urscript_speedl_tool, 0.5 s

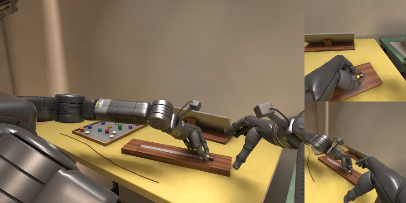R 212 272 534, -46 81 36, 12 -35 93, 96, tips 15 -12 123, 21 106 124, 4 106 125, -13 107 122, -28 104 102. L 178 368 670, 52 82 -24, -39 -2 -92, 10, tips 15 -27 125, 16 -60 126, 7 -44 71, -10 -41 64, -21 -39 57. Base. Camera 407, 0 27 96, 100 0 0

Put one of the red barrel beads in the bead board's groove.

speedl(in_tool([0.000, 0.000, 0.000, 0.00, 0.00, 0.00]), a=5) # right
rq_move(0) # right
set_thumb([0.000, 0.000, 0.000]) # right
set_index([0.000, 0.000, 0.000]) # right
set_middle([0.000, 0.000, 0.000]) # right
set_ring([0.000, 0.000, 0.000]) # right
set_little([0.000, 0.000, 0.000]) # right
speedl(in_tool([0.005, -0.005, -0.064, 0.00, -0.10, 0.02]), a=5) # left
rq_move(194) # left
set_thumb([0.000, 0.011, 0.000]) # left
set_index([-0.002, -0.022, -0.002]) # left
set_middle([0.000, 0.000, 0.006]) # left
set_ring([0.000, 0.000, 0.004]) # left
set_little([-0.001, 0.000, 0.004]) # left
set_base([0.000, 0.000, 0.000])
